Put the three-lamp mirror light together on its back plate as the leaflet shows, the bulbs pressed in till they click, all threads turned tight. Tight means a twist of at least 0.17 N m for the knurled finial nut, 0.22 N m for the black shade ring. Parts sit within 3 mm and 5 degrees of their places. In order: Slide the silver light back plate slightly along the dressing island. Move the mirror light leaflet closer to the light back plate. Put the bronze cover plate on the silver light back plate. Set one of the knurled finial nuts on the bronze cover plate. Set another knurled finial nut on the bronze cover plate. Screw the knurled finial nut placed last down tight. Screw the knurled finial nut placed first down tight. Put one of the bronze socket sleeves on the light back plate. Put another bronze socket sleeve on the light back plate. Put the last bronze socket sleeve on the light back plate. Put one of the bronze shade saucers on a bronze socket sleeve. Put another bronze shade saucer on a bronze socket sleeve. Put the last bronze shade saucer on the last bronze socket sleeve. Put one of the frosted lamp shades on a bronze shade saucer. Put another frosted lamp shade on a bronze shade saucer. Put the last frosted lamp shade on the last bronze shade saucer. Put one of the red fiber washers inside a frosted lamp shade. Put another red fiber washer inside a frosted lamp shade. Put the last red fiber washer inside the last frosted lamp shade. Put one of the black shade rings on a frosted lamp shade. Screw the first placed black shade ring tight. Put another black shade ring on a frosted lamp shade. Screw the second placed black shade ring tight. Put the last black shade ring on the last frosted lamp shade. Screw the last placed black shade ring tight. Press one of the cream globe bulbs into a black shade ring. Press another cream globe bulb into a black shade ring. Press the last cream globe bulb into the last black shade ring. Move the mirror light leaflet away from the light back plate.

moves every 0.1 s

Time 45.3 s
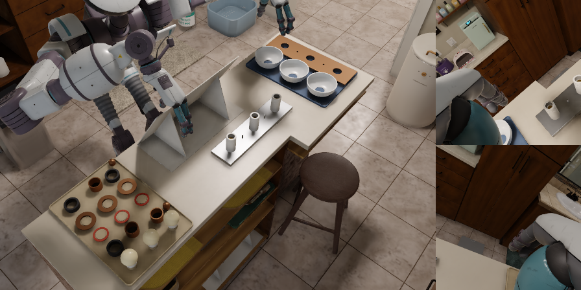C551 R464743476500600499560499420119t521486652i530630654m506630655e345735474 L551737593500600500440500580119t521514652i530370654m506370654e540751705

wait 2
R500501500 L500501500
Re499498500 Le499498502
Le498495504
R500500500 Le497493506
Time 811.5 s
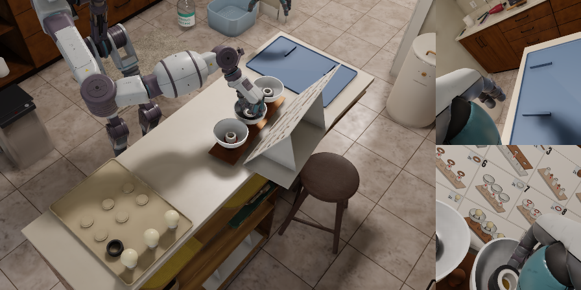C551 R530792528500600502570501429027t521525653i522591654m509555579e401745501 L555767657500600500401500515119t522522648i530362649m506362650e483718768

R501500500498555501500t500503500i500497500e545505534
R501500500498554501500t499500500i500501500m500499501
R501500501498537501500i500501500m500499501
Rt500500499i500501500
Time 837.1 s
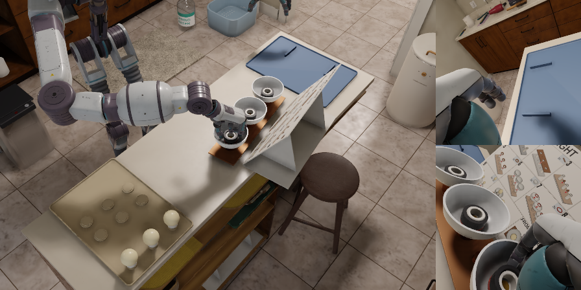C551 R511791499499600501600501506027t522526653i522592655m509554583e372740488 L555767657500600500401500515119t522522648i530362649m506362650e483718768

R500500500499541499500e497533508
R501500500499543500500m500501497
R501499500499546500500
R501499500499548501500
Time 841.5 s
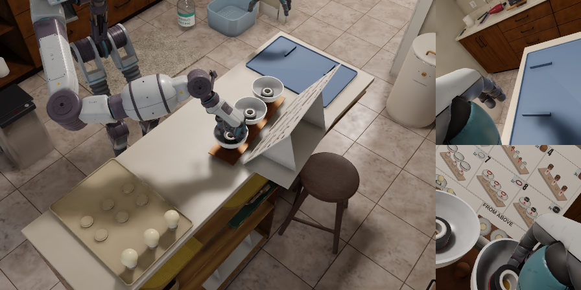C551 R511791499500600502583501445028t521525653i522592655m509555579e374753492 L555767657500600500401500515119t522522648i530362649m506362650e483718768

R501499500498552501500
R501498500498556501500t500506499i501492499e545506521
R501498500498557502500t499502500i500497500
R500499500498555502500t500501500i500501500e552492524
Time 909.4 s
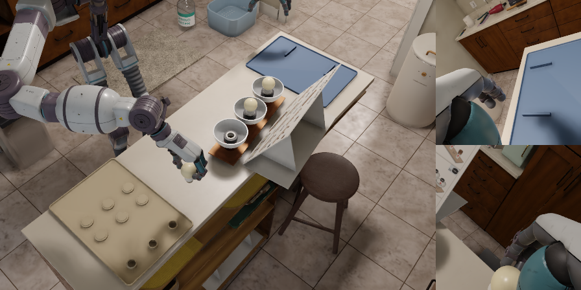C551 R475772447500600500588500453042t521526653i534588654m509589654e339723480 L555767657500600500401500515119t522522648i530362649m506362650e483718768

R532490548501500501500e526496500
R533488548e528495501
R532489548e530495501
R532488547e531494502
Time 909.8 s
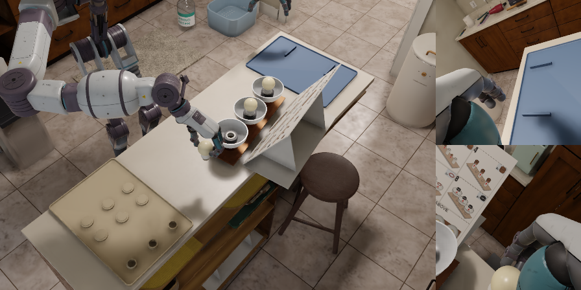C551 R490767469499600501588501452042t521526653i534588654m509589654e350721480 L555767657500600500401500515119t522522648i530362649m506362650e483718768

R532490548e533495504
R533489548e535495505
R533492548e537496507
R531503546e536501508
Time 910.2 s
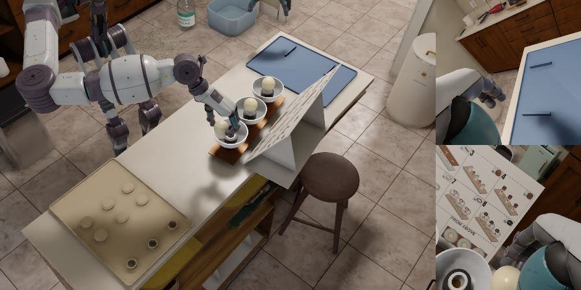C551 R504764488499600501588501452042t521526653i534588654m509589654e365719482 L555767657500600500401500515119t522522648i530362649m506362650e483718768

R528509542e533503508
R519519529
R510522516
R503513504
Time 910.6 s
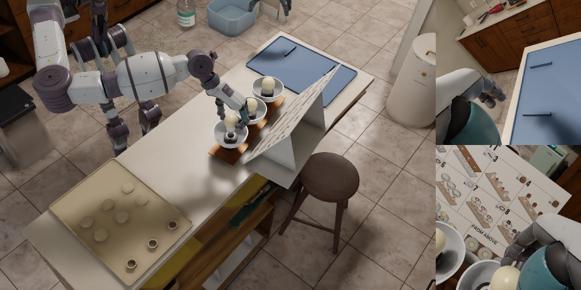C551 R511771499499600501588501453042t521526653i534588654m509589654e375722485 L555767657500600500401500515119t522522648i530362649m506362650e483718768

hold
hold
hold
R501505501500500501500
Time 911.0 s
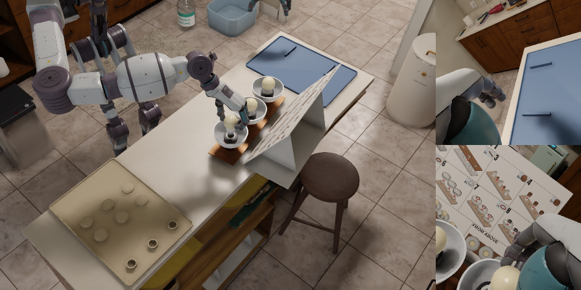C551 R511772499499600501588501453042t521526653i534588654m509589654e375723485 L555767657500600500401500515119t522522648i530362649m506362650e483718768

R502510501
R501512500501500501500
R500511499
R499511500
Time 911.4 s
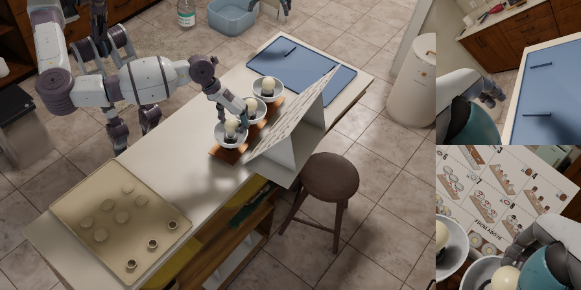C551 R511777499498600502588503453042t521526653i534588654m509589654e375725485 L555767657500600500401500515119t522522648i530362649m506362650e483718768

R500511501
R500507500
hold
hold
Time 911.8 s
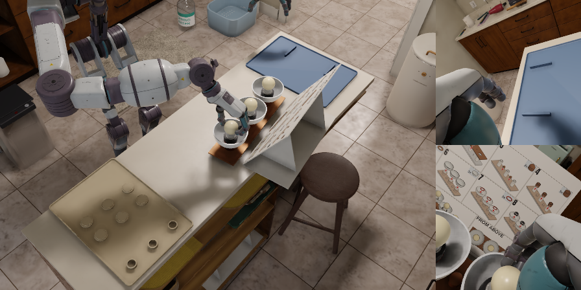C551 R511779499498600502588503453042t521526653i534588654m509589654e375727486 L555767657500600500401500515119t522522648i530362649m506362650e483718768

hold
R500503501
R500507501
R500509500
R500512500e500502501
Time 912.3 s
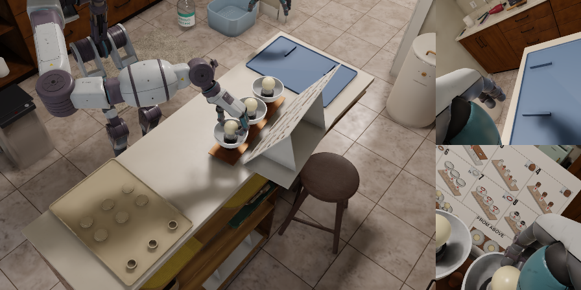C551 R511779499498600501588502453041t520526653i533587654m508589654e375727486 L554767657500600500401500515119t522522648i530362649m506362650e483718768

R500512500
Rt504530492m500485496
R500511500
hold
R500510500
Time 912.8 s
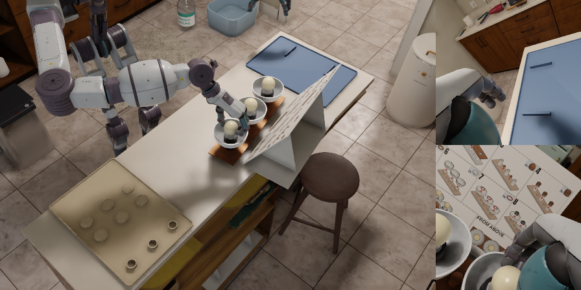C551 R511780499499600501588502453041t520526653i534587654m509589654e375727486 L554767657500600500401500515119t522522648i530362649m506362650e483718768

R500504500
R500498500
R501497500
R500497501
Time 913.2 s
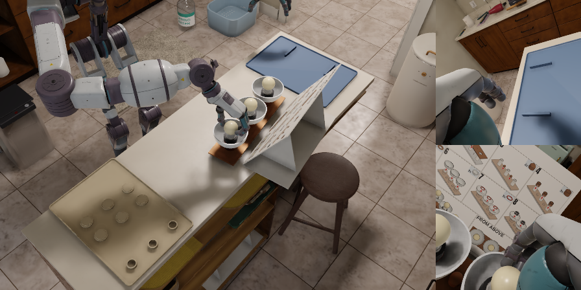C551 R511779499498600501588503453041t521526653i534587654m509589654e375727486 L555767657500600500401500515119t522522648i530362649m506362650e483718768

R500497501
hold
Rt502523495i499490498m500488497
Rt501508499i500497499m500496499
Rt500499500i500501500m500501500
hold
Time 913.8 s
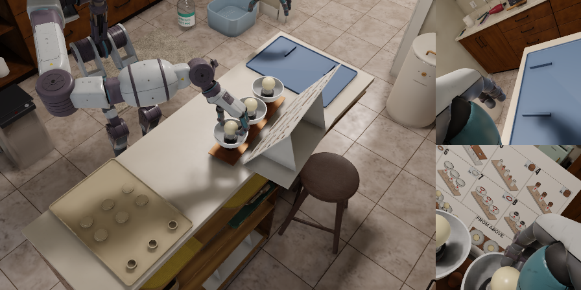C551 R511779499498600501588502453044t521524653i534588654m509590655e375726486 L555767657500600500401500515119t522522648i530362649m506362650e483718768

Ri500501500m500501500
Rt500500499i500501500
Rt500497500i500503500m500502500
Rt501494500i500506500m500507500
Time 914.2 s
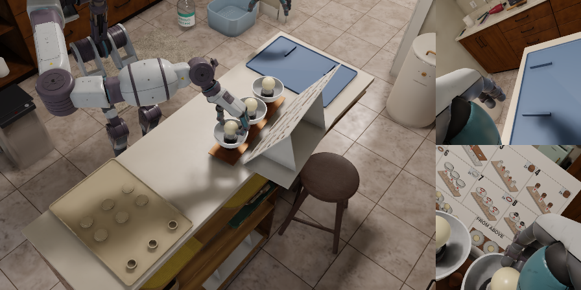C551 R511779499498600502588502453049t520522653i534591655m509592655e375726486 L555767657500600500401500515119t522522648i530362649m506362650e483718768

Rt501492500i500509500m500511499
Rm500507499
Rt500497500m500502500
hold
hold
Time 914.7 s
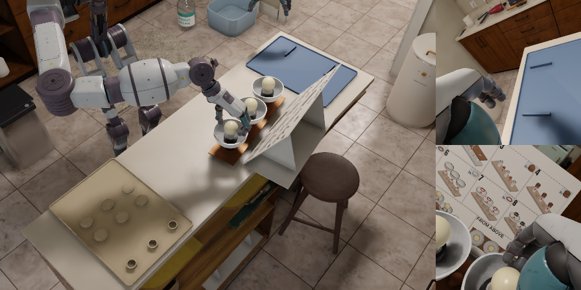C551 R511779499498600502588503453063t521516653i534599655m509600655e375726486 L555767657500600500401500515119t522522648i530362649m506362650e483718768

Rt500501500
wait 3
Lt500498501i500502502m500501501
Lt500495503i500505504m500503503
Lt500493504i500507504m500506504
Lt500492504i500507503m500507504
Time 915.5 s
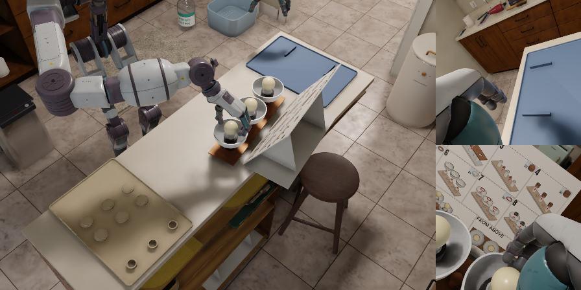C551 R511779499498600502588503453063t521516653i534599655m509600655e375726486 L555767657500600500401500515119t522517651i530367652m506366653e483718768

Lt500496502m500505502
hold
hold
hold
R500487500 L502497491500501501500t500496501i500507501m500503500
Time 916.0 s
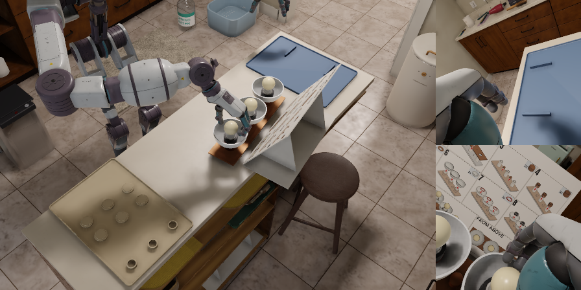C551 R511779499498600502588503453063t521516653i534599655m509600655e375726486 L555767657500600500401500515119t522514652i530371654m506370654e483718768

R498475499 L504494480t500493501i500511501m500507500
R485470493500502500500e486482494 L508490466501503502500t500490501i500512501m500510500
R469477487500505500500 L510489456502504503500t500490500i500510500m500511500
R455485482500507500500 L510486448502505503500t500490500i500510500m500510500e553494461
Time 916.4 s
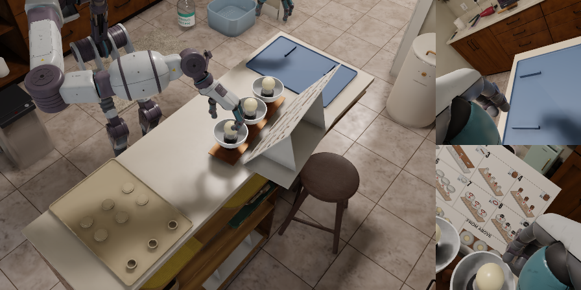C551 R503768496499600501586502449063t521516653i534599655m509600655e370721484 L558763643496600501402496519097t522501653i530386655m506382654e497715760

R448493480500507500500e452496490 L510484445502504503500t499490500i500510500m500510500e553494456
R445498479500508501500e449497492 L510483444501504504500t499490500i500510500m500511500e550493454
R446495479500508500500e447495494 L512483445501505503500t500489500i500511500m500511500e546489452
R446500481500508501500e448499496 L511487447502505503500t500489500i500511500m500511500
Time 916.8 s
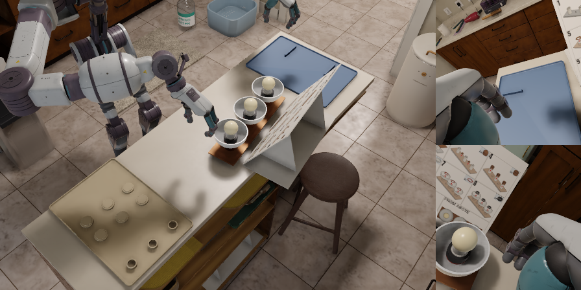C551 R483766489499600501580501441063t521516653i534599655m509600655e349720480 L561757623492600504403492524074t521490653i530398655m506394654e517712741

R446499480500508501500e449498499 L511485446501505503500t500489500i500505500m500511500
R446497480500508501500e448496501 L511483445501504503500t500491500i500505500m500505500
R445498479501508501500e449497504 L511485445501504503500t500498500m500505500
R445498480500508501500e448497506 L511485446501505503500t500498500m500504500
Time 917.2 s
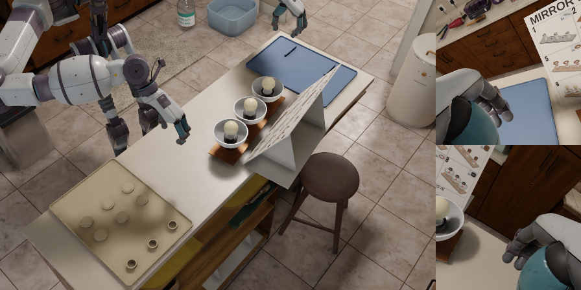C551 R458766480499600501572501431063t521516653i534599655m509600655e327719481 L566750598487599507406485531054t521480653i530406655m506405654e532708719

R446497480500509500500e448496508 L512483446501505503500t500498500i500503500m500502500
R446499480500509500500e449497510 L511485446501504503500t501486498i500510498m500504499
R446498479500508501500e449496513 L511485446501504503500t500499500i500499500m500501500e519488445
R446496479500508501500e450494516 L512484446501505503500t500502500i500497500e516485445
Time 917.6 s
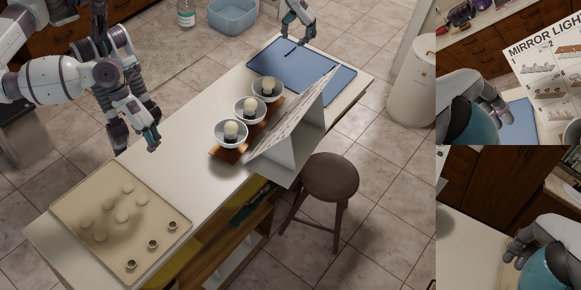C551 R436764471500600500563500423063t521516653i534599655m509600655e305718485 L571743575482598510409480537044t522474653i530410654m506408654e541703696

R446498480500508500500e451495518 L511485446501505503500e512486445
R446500481500508500500e451496520 L511486446501505503500m500499500
R446498481500508500500 L511484446501504503500
R446497480500508501500 L512484446501504502500
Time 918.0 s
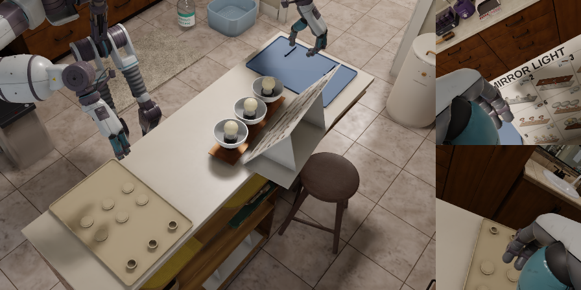C551 R413764464500600500554500416063t521516653i534599655m509600655e285716494 L575737553477596514413474542050t521477653i530407654m506407654e545698672

R446498480500508501500 L511486446501504502500
R446498479500508500500 L511486446500505502500
R446498479500508500500 L511485446500505503500e494489439
R449498481500508500500 L512487446501505503500e489486437
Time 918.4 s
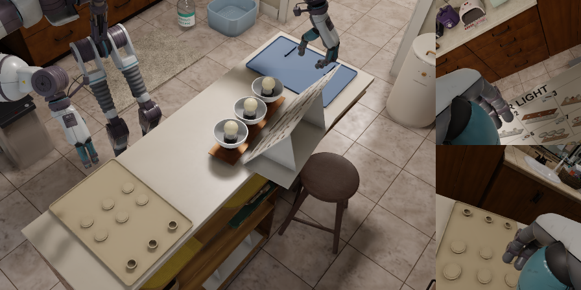C551 R391763455500600500544500410063t521516653i534599655m509600655e268714505 L579731531473595517418468547050t521477653i530407654m506407654e544694647

R455497483500507500500 L511489445501505503500
R467498487500505500500 L512494446501505503500
R479500492500503500500 L512501448501506503500
R490500496 L511513452501505502500
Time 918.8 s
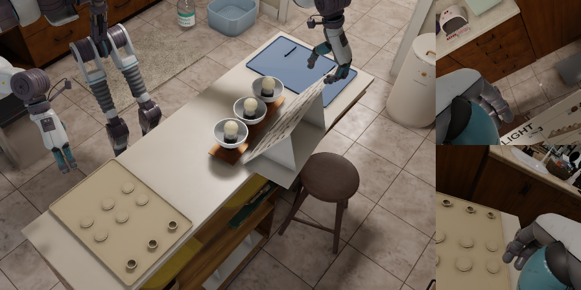C551 R378762451501600500538500407063t521516653i534599655m509600655e258712513 L583729509469593521424462553050t521477653i530407654m506407654e535691617

R497500498500501501500 L510525458
L507530473
L504528488
L503517498
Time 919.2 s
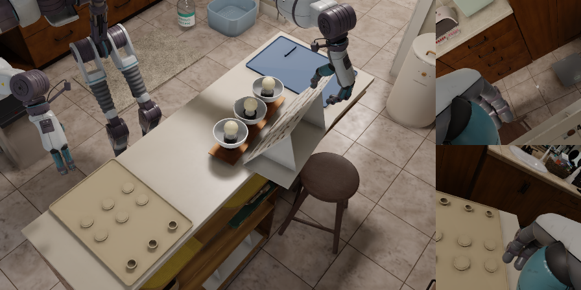C551 R378763450500600500537500407063t521516653i534599655m509600655e258712513 L585740499469592522425462554050t521477653i530407654m506407654e527695600

L502507502
L501501501
hold
hold
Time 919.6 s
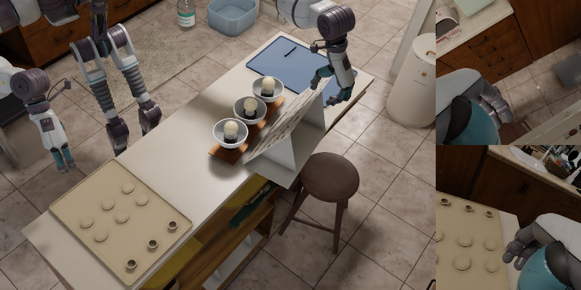C551 R378762451500600500537500407063t521516653i534599655m509600655e258712513 L585741499470593522424463554050t521477653i530407654m506407654e528696601

hold
L497509503502500504500t500498500i500502500m500503500
L493518506504500507500t500494500i500506500m500506500
L491523506505500507500t500491500i500509500m500505500e497507493
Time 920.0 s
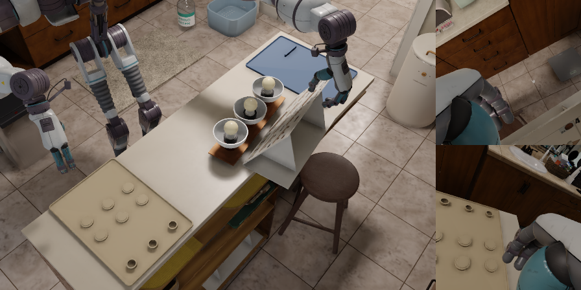C551 R378762451500600500537500407063t521516653i534599655m509600655e258712513 L583745501464590525427456552042t521474653i530411654m506411654e527698599

L492520505504500505500t500496500i500504500m500505500
R500500500 L493517505503500503500t500497500i500504500m500505500
L493516506502500502500t500498500
L492516506501500502500t500497500
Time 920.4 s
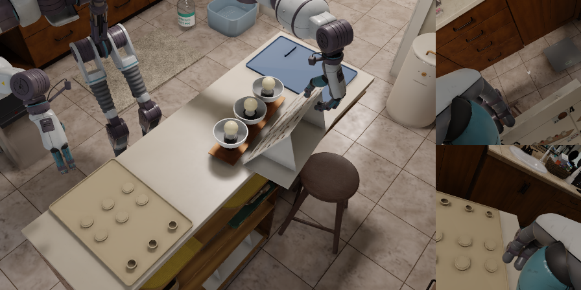C551 R378762451500600500537500407063t521516653i534599655m509600655e258712513 L580753503461587529429451550032t521469653i530416654m506416654e528701600

L493515505i500502500
L496509503t501488498i500508498m500504499
L499504501500500501500t500499500i500499500m500501500
L500500500i500497501m500499501
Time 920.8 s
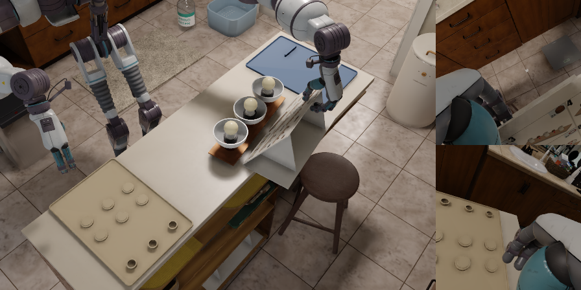C551 R378762451500600500537500407063t521516653i534599655m509600655e258712513 L579756504459587529429450550022t522462652i530421653m506419654e530703603

Lt499503501i500498501m500500501
Lt500498500i500504500m500505500
Lt500496501i500505500
Lt500496500i500504500m500506499
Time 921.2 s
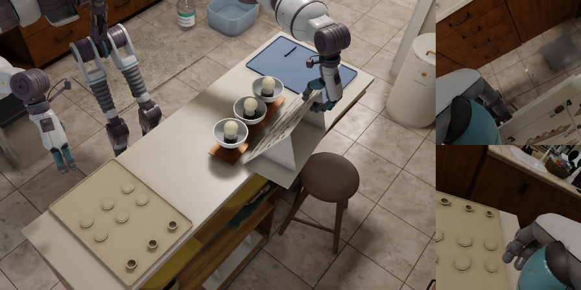C551 R378762451500600500537500407063t521516653i534599655m509600655e258712513 L578756504459587529429450550022t522464653i530421654m506422654e530703603

Lt500496500i500505500m500505500
Lt500495500i500505500m500504500
Li500505500m500504500
Lt500496500i500505500m500505500
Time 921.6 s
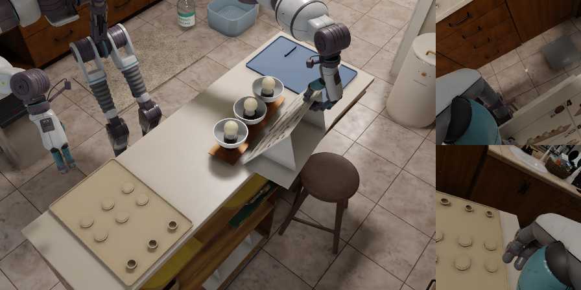C551 R378762451500600500537500407063t521516653i534599655m509600655e258712513 L578756504459587529429450550011t522458653i530427655m506427654e530703603

Lt500495500i500505500
Lt500495500i500505500m500505500
Lt499495500i500505500m500505500
Lt499495500i500505500
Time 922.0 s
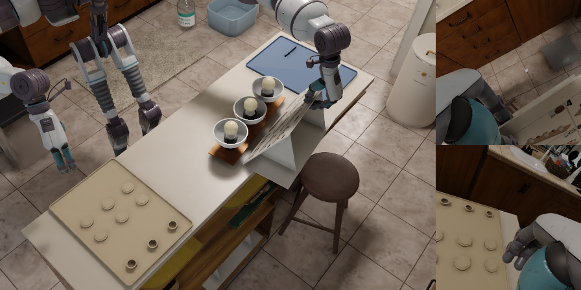C551 R378762451500600500537500407063t521516653i534599655m509600655e258712513 L578756504459587529429450550001t522454654i530432655m506433655e530703603

Lt501487496i499509497m500503498
Lt503473488i499517491m500507495
Lt505462481i499524487m501512493
Lt505464482m501511494
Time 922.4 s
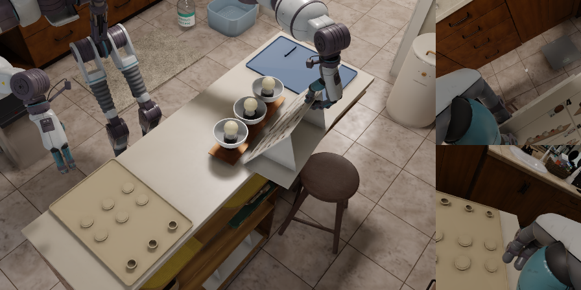C551 R378762451500600500537500407063t521516653i534599655m509600655e258712513 L578756504459587529429450550000t522450653i529434654m506433654e530703603

Lt505464482i499525488m501513494
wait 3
L502494498500499500500
L504488497
L504481496500498499500
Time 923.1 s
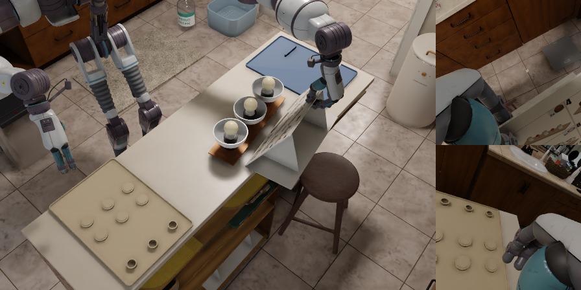C551 R378762451500600500537500407063t521516653i534599655m509600655e258712513 L579754503459587528429450550000t522451653i530434654m506434654e529702602

L503478497499499498500
L502473499499499498500
L502469500499499498500
L501470500499499498500
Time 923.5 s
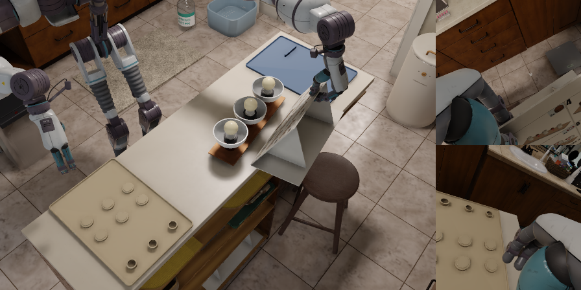C551 R378762451500600500537500407063t521516653i534599655m509600655e258712513 L581744502461588526427453549000t522451653i530434654m506434654e528697601

L501475500
L500485500e497489498
L500495499500500500500e498494499
hold
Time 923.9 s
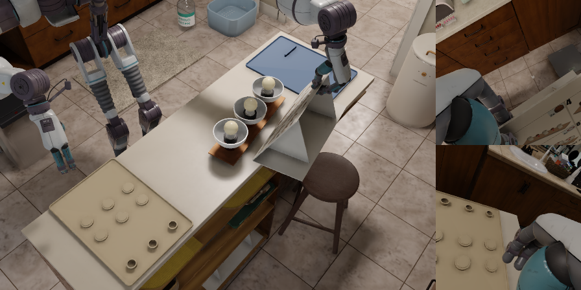C551 R378763451500600500537500407063t521516653i534599655m509600655e258713513 L581737502462589525426455549000t522451653i530434654m506434654e527694600

L500498500
hold
hold
hold
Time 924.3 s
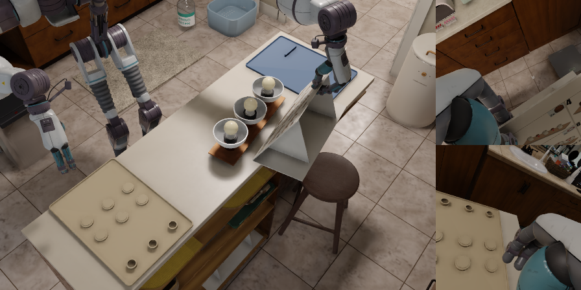C551 R378762451500600500537500407063t521516653i534599655m509600655e258713513 L581737502462589525426455549000t522451653i530434654m506434654e527693601

L499499500
hold
hold
hold
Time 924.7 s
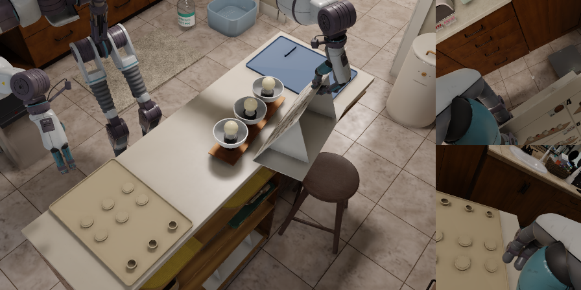C551 R378762451500600500537500407063t521516653i534599655m509600655e258713513 L581737502462589525426455549000t522451653i530434654m506434654e527693601

L498487501
L497474502499500499500
L497461502
L497458503499501498500
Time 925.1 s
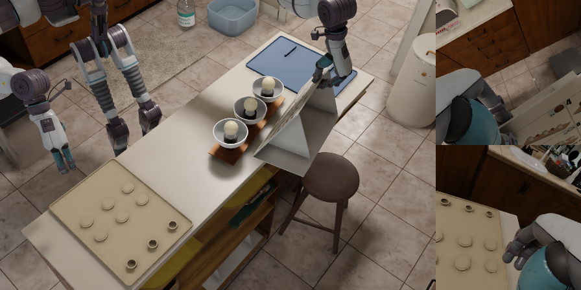C551 R378762451500600500537500407063t521516653i534599655m509600655e258713513 L580729503463590524425456550000t522451653i530434654m506434654e527690602

L496456502499501498500
L495457502499501498500e493477500
L491458503499501498500e496477504
Re500501501 L485460504e500479511
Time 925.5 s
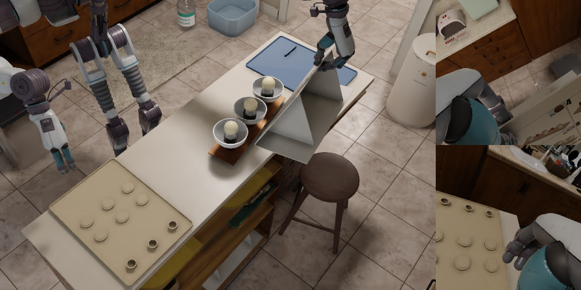C551 R378762451500600500537500407063t521516653i534599655m509600655e258712513 L578711503466591523424460552000t522451653i530434654m506434654e525680602

L473469507
L462475509502500502500
L455483510502501504500
L451491509502501505500
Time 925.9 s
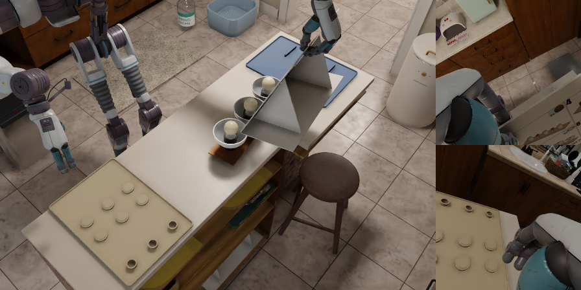C551 R378762451500600500537500407063t521516653i534599655m509600655e258713513 L564701507466591524425459552000t522451653i530434654m506434654e528676610

L450495509503500504500
L449496509503500504500e506500515
L449496510503501504500e505499513
L449495510502501505500e504495512
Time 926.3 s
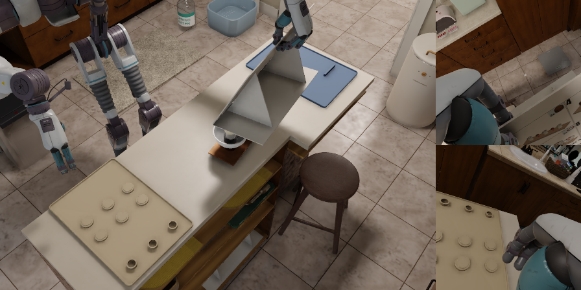C551 R378762451500600500537500407063t521516653i534599655m509600655e258712513 L546699510463589526427455551000t522451653i530434654m506434654e532676618

L449499510503501505500e503490512
L450496510e500487511
L449498511502500503500e500490510
L449501511e499488510
